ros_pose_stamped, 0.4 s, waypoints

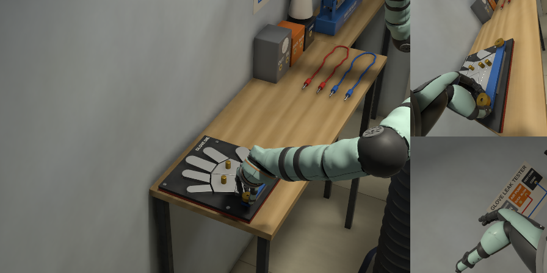R 480 -72 481, 59 79 17, 81 -59 -5, 81, tips 13 -10 103, 18 89 104, 3 89 105. L 440 432 49, 0 -1 -100, -78 63 0, 23, tips 13 -19 105, 20 -56 106, 5 -55 106. Base. Camera -44 1471 1096, 40 -69 -60, -87 -49 -2
right_pose: {position: {x: 0.4804, y: -0.0723, z: 0.4813}, orientation: {x: -0.583, y: -0.277, z: -0.673, w: 0.360}}
right_gripper: {position: 0.0806}
right_thumb: {thumb_x: 0.0126, thumb_y: -0.0102, thumb_z: 0.1033}
right_index: {index_x: 0.0178, index_y: 0.0890, index_z: 0.1043}
right_middle: {middle_x: 0.0034, middle_y: 0.0895, middle_z: 0.1053}
left_pose: {position: {x: 0.4401, y: 0.4320, z: 0.0491}, orientation: {x: 0.432, y: -0.902, z: 0.003, w: 0.001}}
left_gripper: {position: 0.0234}
left_thumb: {thumb_x: 0.0129, thumb_y: -0.0195, thumb_z: 0.1048}
left_index: {index_x: 0.0200, index_y: -0.0560, index_z: 0.1058}
left_middle: {middle_x: 0.0054, middle_y: -0.0550, middle_z: 0.1060}
base: {forward: 0.0000, left: 0.0000, turn_left: 0.000}

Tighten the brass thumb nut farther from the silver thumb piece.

right_pose: {position: {x: 0.4800, y: -0.0722, z: 0.4815}, orientation: {x: -0.583, y: -0.277, z: -0.673, w: 0.361}}
left_pose: {position: {x: 0.4391, y: 0.4329, z: 0.0488}, orientation: {x: 0.128, y: -0.992, z: 0.001, w: -0.001}}
left_gripper: {position: 0.0064}
left_thumb: {thumb_x: 0.0131, thumb_y: -0.0345, thumb_z: 0.1007}
left_index: {index_x: 0.0191, index_y: -0.0507, index_z: 0.1037}
left_middle: {middle_x: 0.0053, middle_y: -0.0494, middle_z: 0.1035}
base: {forward: 0.0000, left: 0.0001, turn_left: 0.000}
